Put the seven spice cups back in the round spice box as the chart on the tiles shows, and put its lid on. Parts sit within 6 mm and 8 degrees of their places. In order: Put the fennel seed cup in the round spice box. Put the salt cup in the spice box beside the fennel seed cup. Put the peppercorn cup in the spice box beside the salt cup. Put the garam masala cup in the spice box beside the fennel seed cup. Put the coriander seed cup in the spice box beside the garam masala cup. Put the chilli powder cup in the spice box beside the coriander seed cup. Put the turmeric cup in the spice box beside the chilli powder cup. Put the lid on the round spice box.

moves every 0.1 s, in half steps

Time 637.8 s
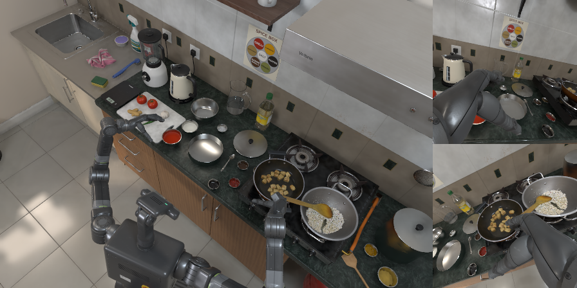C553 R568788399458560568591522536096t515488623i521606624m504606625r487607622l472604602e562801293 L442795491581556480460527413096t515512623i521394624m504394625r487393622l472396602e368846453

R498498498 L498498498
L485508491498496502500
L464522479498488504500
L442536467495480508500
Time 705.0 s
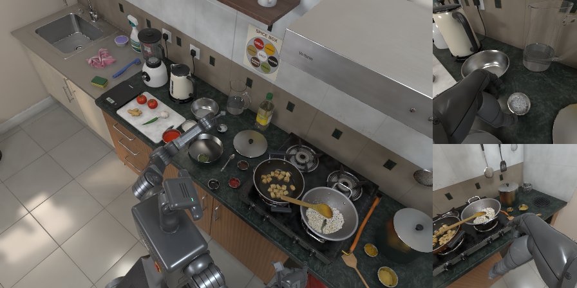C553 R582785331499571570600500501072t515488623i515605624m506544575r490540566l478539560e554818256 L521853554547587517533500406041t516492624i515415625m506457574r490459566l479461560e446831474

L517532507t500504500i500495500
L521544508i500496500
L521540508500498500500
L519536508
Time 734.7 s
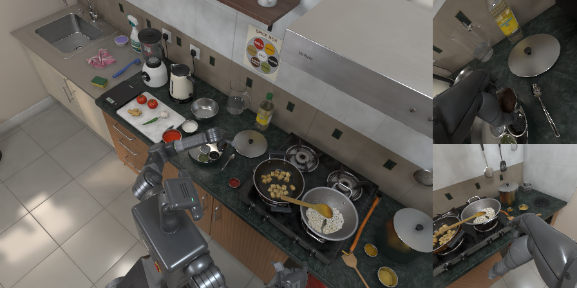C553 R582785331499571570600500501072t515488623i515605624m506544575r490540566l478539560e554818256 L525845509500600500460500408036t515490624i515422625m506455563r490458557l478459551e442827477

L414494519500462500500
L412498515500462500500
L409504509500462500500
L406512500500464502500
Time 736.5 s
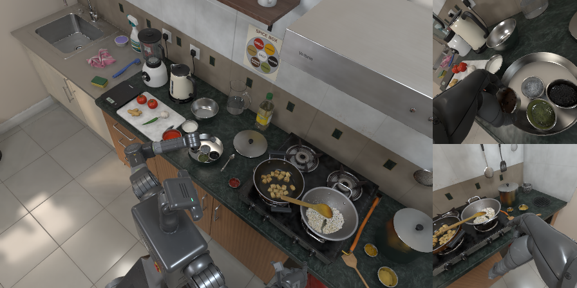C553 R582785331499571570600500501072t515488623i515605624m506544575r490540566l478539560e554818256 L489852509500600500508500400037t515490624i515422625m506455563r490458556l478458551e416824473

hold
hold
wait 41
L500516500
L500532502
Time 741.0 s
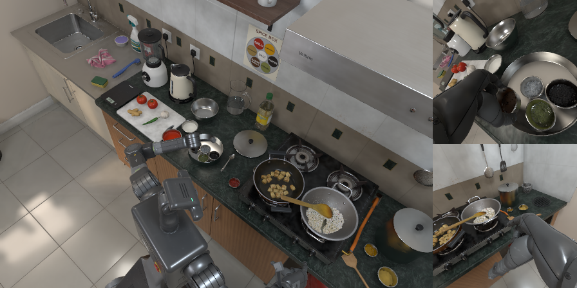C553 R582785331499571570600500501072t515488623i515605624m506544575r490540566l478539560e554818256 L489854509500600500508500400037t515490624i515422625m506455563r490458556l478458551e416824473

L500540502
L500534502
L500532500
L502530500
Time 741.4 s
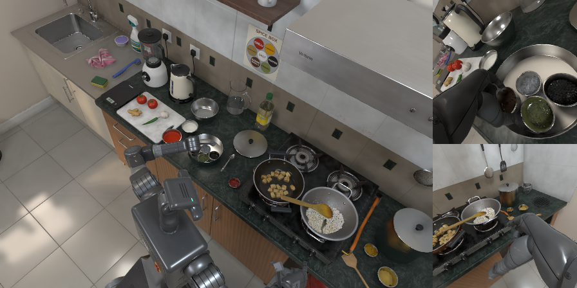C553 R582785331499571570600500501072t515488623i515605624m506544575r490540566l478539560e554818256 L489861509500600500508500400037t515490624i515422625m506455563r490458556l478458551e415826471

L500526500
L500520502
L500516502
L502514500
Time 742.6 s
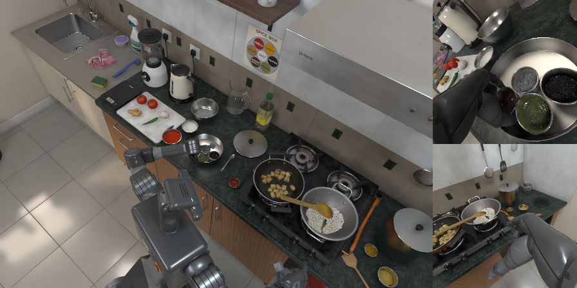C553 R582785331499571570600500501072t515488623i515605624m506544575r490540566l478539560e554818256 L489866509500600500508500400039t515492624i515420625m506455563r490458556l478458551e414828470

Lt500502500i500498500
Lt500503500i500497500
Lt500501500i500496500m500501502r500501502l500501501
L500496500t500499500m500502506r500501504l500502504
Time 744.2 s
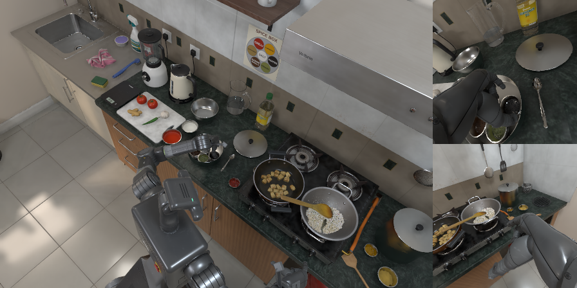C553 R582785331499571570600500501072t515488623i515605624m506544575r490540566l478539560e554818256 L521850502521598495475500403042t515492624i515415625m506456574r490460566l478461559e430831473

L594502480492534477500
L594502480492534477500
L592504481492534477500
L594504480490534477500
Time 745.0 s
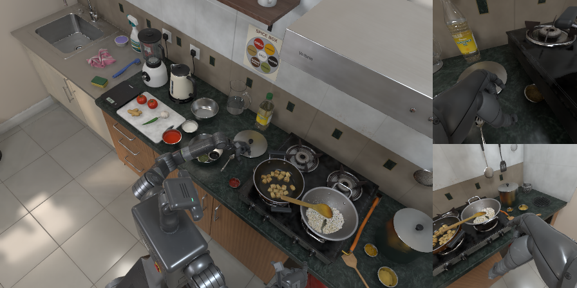C553 R582785331499571570600500501072t515488623i515605624m506544575r490540566l478539560e554818256 L561851491539585466434500425042t515492624i515415625m506456574r490460566l478461559e453837469

L588512477491522487500
L562514481493514491500
L529508490
hold
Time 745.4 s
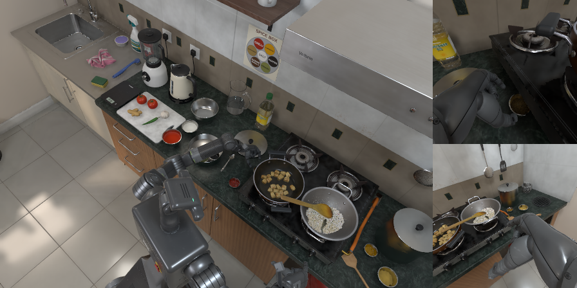C553 R583785331499571570600500501072t515488623i515605624m506544575r490540566l478539560e554818256 L573853488540582459428500431042t515492624i515415625m506456574r490460566l478461559e464837467

hold
hold
hold
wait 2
L496500502
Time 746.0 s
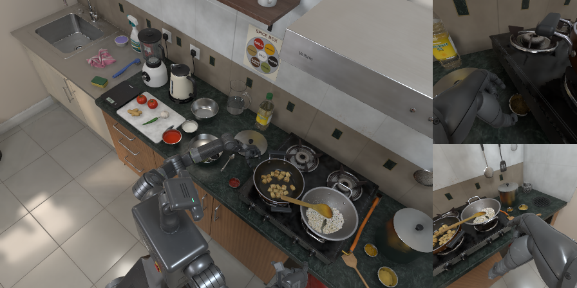C553 R582785331499571570600500501072t515488623i515605624m506544575r490540566l478539560e554818256 L572853488540582459428500431042t515492624i515415625m506456574r490460566l478461559e464837467

hold
hold
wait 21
L500502500i500499500
L507514493t500504500i500495500
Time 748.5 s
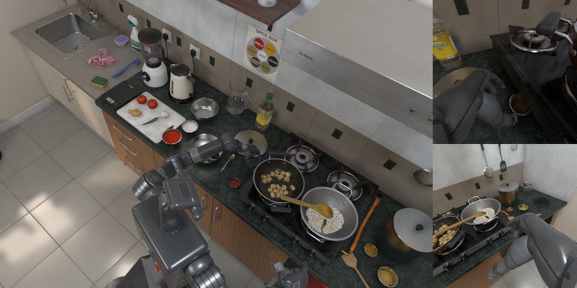C553 R582785331499571570600500501072t515488623i515605624m506544575r490540566l478539560e554818256 L572854488540582459428500431042t515492624i515414625m506456574r490460566l478461559e463837467

L513530485
L518538479
L518538479
L518534481
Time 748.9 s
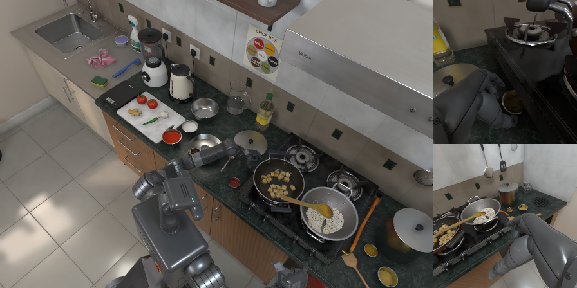C553 R582785331499571570600500501072t515488623i515605624m506544575r490540566l478539560e554818256 L576861484540582459428500431048t515496624i515410625m506456574r490460566l478461559e465839464

L513530485
L511526487
L509522491
L504512494
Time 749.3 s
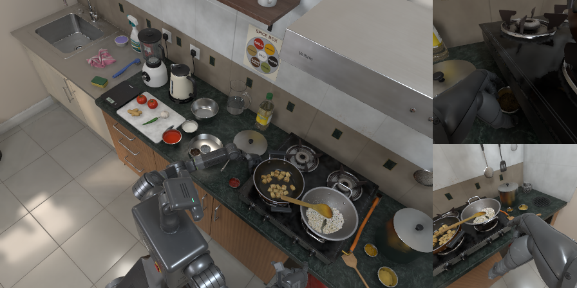C553 R582785331499571570600500501072t515488623i515605624m506544575r490540566l478539560e554818256 L578866481540582459428500431048t515496624i515410625m506456574r490460566l478461559e467841461

hold
hold
L500498502
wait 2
Lt500497500i500503500
Lt500494500i500505500
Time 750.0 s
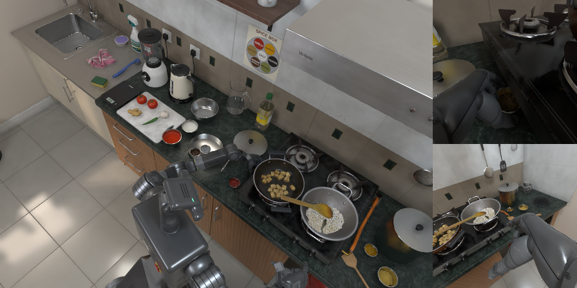C553 R582785331499571570600500501072t515488623i515605624m506544575r490540566l478539560e554818256 L579866481540582459428500431045t515494624i515412625m506456574r490460566l478461559e467842461

Li500505500
Lt500495500i500505500
Lt500496500i500505500
Lt500496500i500505500
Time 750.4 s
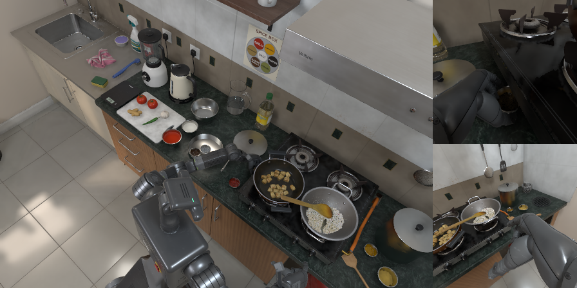C553 R582785331499571570600500501072t515488623i515605624m506544575r490540566l478539560e554818256 L579866481540582459428500431036t515489624i515418625m506456574r490460566l478461559e467841461

Lt500501500i500501500
Lt500497500i500504500m500500499r500500499
L496498502m500500497r500500497l500499498
L485498507t500495500i500504500l501500497
L473498514i500504500m500500497r500500497l501500497
L462498519m500500497r500499498l500499498
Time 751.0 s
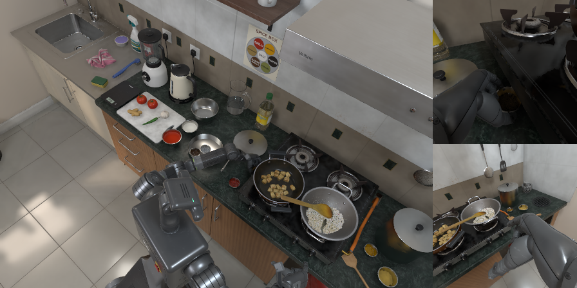C553 R582785331499571570600500501072t515488623i515605624m506544575r490540566l478539560e554818256 L576866482540582459428500431036t515488624i515419625m506456571r490460563l479461557e465842462

L458500519r500499498
L459500517500502502500
L460498517503502506500
L467498513513500513500
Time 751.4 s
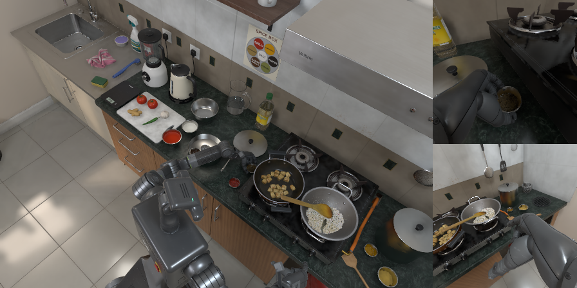C553 R582785331499571570600500501072t515488623i515605624m506544575r490540566l478539560e554818256 L568866485538583459427500431036t515488624i515419626m506456569r490459561l478460555e458842464

L473498510522500520500
L477496508526500524500
L477496508526500526500
L477498508528500528500
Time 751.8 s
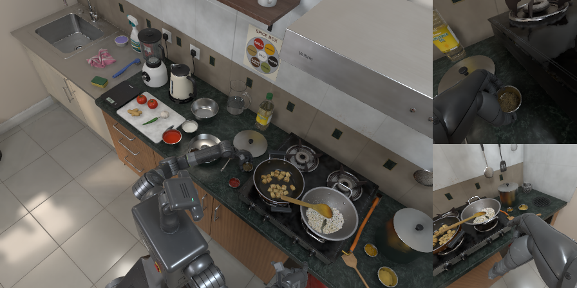C553 R582785331499571570600500501072t515488623i515605624m506544575r490540566l478539560e554818256 L563866488525593474428500431036t515488624i515419626m506456569r490459561l478460555e458839466

L477498508528500528500e509478517
L477498508528502526500
L477498508526500524500
L481498507520500520500
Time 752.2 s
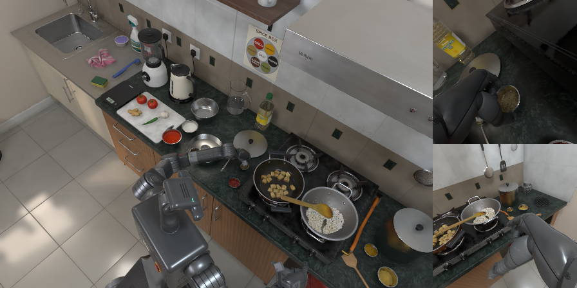C553 R582785331499571570600500501072t515488623i515605624m506544575r490540566l478539560e554818256 L557866490507600493428500431036t515488624i515419626m506456569r490459561l478460555e459836469

L486498505515500515500
L490498503511500511500
L494498502507500509500
hold
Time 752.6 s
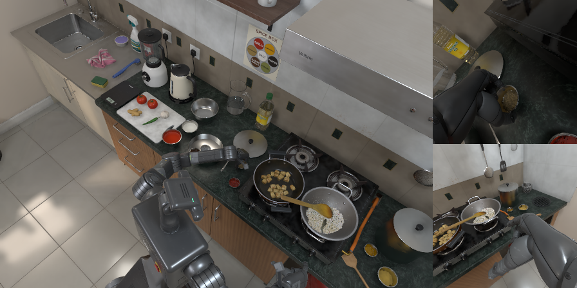C553 R582785331499571570600500501072t515488623i515605624m506544575r490540566l478539560e554818256 L555866491498600502428500431036t515488624i515419626m506456569r490459561l478460555e461835470

hold
L498500502
Lt500491499i501508499m500500499r500500499l501500499
L498496502t500488499i501512499m500500497r500499497l500499498
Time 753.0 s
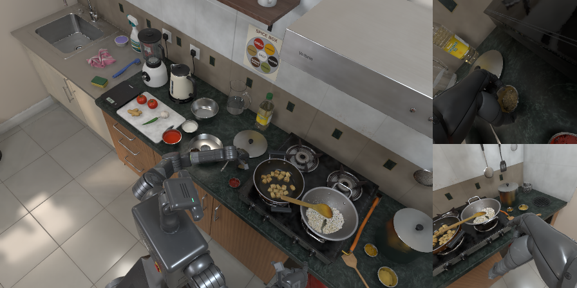C553 R582785331499571570600500501072t515488623i515605624m506544575r490540566l478539560e554818256 L555866491498600502428500431035t515488624i515420625m506456568r490459561l479460555e461834470

L500482500
L496462502t500487499i501513499m500500497r500499497l500499498
L484436503t501487499m500500497l500499498
L465420505m500499498r499499498
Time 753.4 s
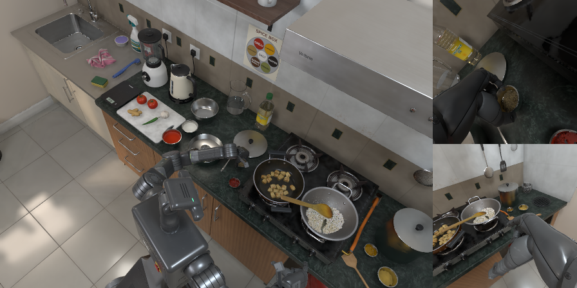C553 R582785331499571570600500501072t515488623i515605624m506544575r490540566l478539560e554818256 L554860491498600502428500431034t515487624i515420626m506456564r490458558l478458552e461832471

L445414510
L431420514
L420426522
L416436527498500500500
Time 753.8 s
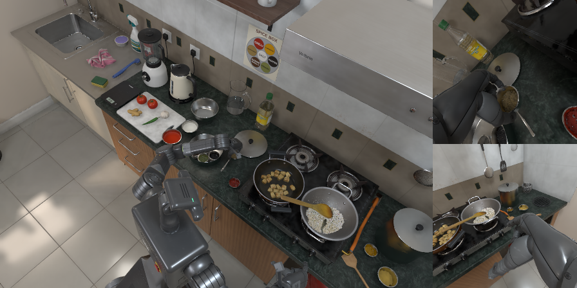C553 R582785331499571570600500501072t515488623i515605624m506544575r490540566l478539560e554818256 L541843493498600502428500431035t515487624i515420626m506455563r490457557l478458552e452827476

L409450535
L406462541e408464517
L404474548
L405486552498500498500
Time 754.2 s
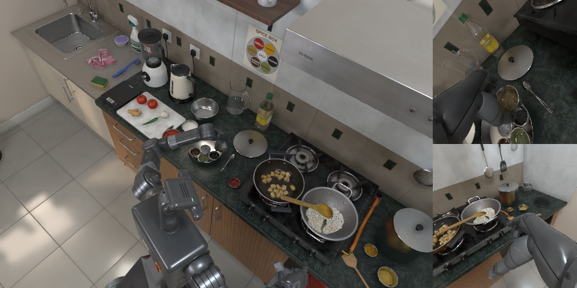C553 R582785331499571570600500501072t515488623i515605624m506544575r490540566l478539560e554818256 L523835501498600502428500431035t515487624i515420626m506455563r490457557l478458552e434820480

L407502557
L413514559
L417528563
L423538564
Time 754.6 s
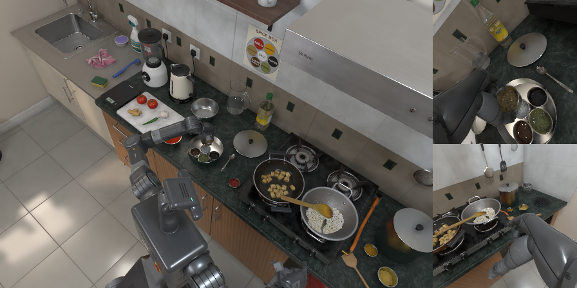C553 R582785331499571570600500501072t515488623i515605624m506544575r490540566l478539560e554818256 L505838513499600501428500431035t515487624i515420626m506455563r490457557l478458552e414812478

L429550562
L439556557
L458552543
L476542528500500500500
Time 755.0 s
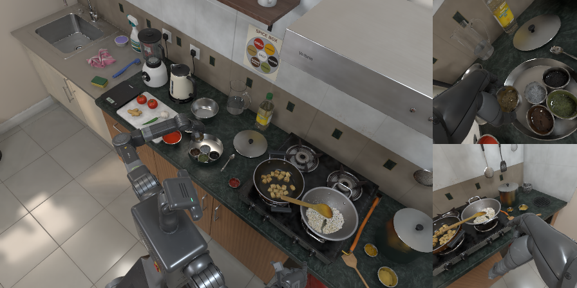C553 R582785331499571570600500501072t515488623i515605624m506544575r490540566l478539560e554818256 L492848524499600501428500431035t515487624i515420626m506455563r490457557l478458552e404806475

L491524513
L498510504
hold
hold
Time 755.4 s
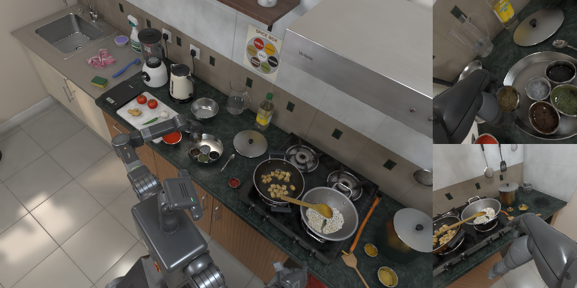C553 R582785331499571570600500501072t515488623i515605624m506544575r490540566l478539560e554818256 L491852525499600500428500431035t515487624i515420626m506455563r490457557l478458552e403807474

hold
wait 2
L504498498
hold
hold
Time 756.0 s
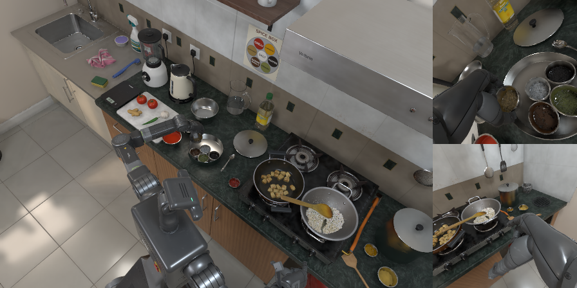C553 R582785331499571570600500501072t515488623i515605624m506544575r490540566l478539560e554818256 L491851525499600501428500431035t515487624i515420626m506455563r490457557l478458552e403807474

hold
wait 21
L502516498498500498500
L502530498
L502540498
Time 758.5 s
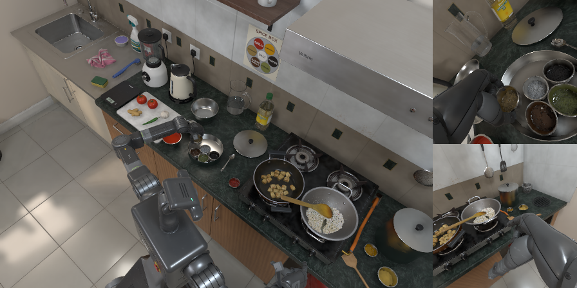C553 R582785331499571570600500501072t515488623i515605624m506544575r490540566l478539560e554818256 L491855525500600500428500431035t515487624i515420626m506455563r490457557l478458552e403808474

L502534500
L502532500
L500530500
L500526500
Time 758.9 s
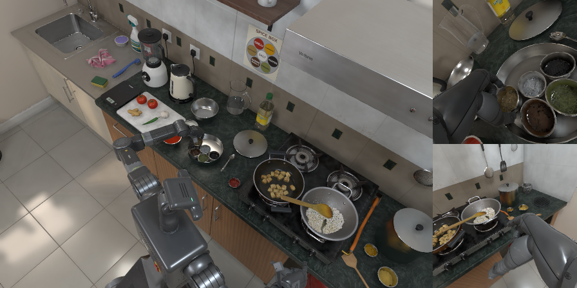C553 R582785331499571570600500501072t515488623i515605624m506544575r490540566l478539560e554818256 L491862525500600500427500431035t515487624i515420626m506455563r490457557l478458552e404812473

L502520500
L502516500500498500500
L502514500
L500508500
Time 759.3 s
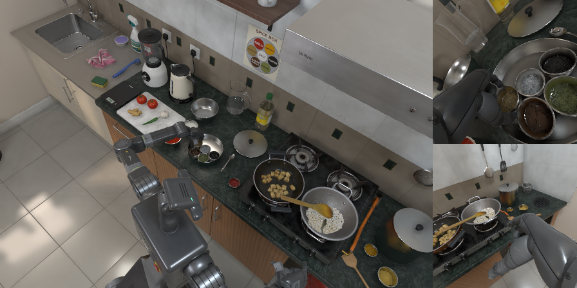C553 R582785331499571570600500501072t515488623i515605624m506544575r490540566l478539560e554818256 L491865525500600500428500430035t515487624i515420626m506455563r490457557l478458552e404814472

hold
hold
hold
L502500500t501491499i501509499m500500499l500500499
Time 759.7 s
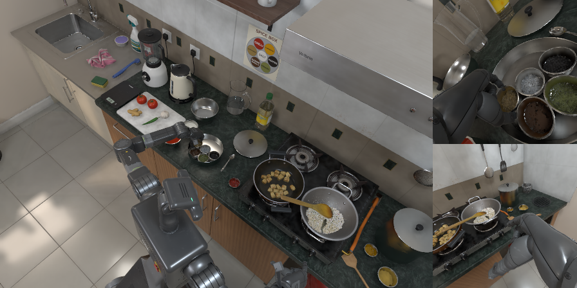C553 R582785331499571570600500501072t515488623i515605624m506544575r490540566l478539560e554818256 L491865525500600500428500430035t515487624i515420626m506455563r490457557l478458552e404814472

Lt500497500i500503500m500500499l500500499
Lt500501500i500499500m500500501l500500501
Lt500501500i500499500m500500501l500500501
Lt500502500i500498500
Lt500502500i500498500
Lt500503500i500497500
Lt500502500i500497500m500501503r500500502l501501502
